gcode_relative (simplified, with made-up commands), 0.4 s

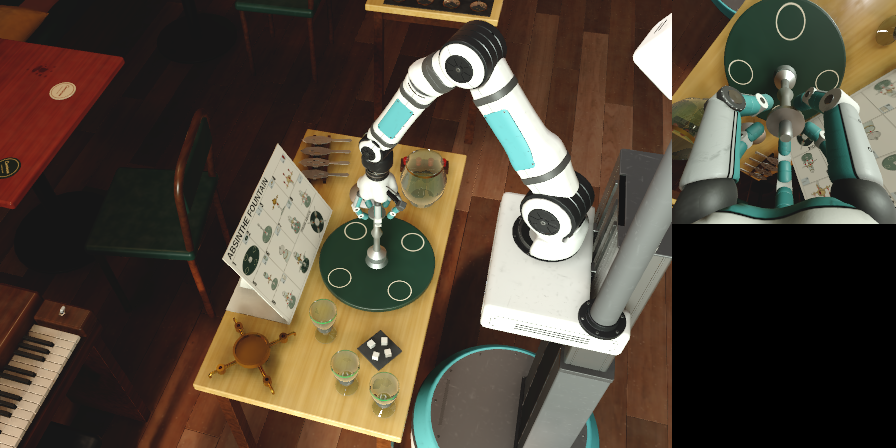R 473 -154 235, 0 0 -100, 100 -6 0, 52, tips 0 -34 146, 31 -11 146, 20 27 147, -20 28 147, -33 -11 147. Base. Camera 204 952 1609, 21 -59 -78, -96 -27 -5

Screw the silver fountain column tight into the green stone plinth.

G91 G1 X-0.1 Y0.0 Z-0.6 A0.1 B0.0 C45.1 S51.0
M100 (middle) -0.7 -1.4 -0.4
